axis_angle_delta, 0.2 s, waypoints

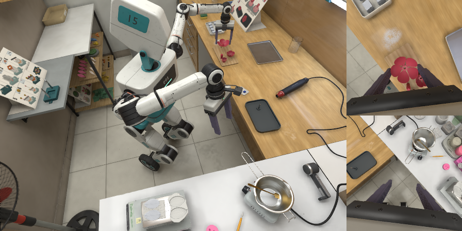R 515 -116 279, 26 -4 -96, -14 -99 0, 86. L 190 722 79, 0 0 -100, 96 28 0, 92. Base. Camera 639 -584 990, -39 46 -80, 85 51 -12

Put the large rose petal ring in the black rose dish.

right position: 0.0 0.0 0.0
left position: 2.1 -2.2 2.3; rotation: -0.33 0.01 -0.94 1.6; gripper: 8.7
base: 0.0 0.0 0.0
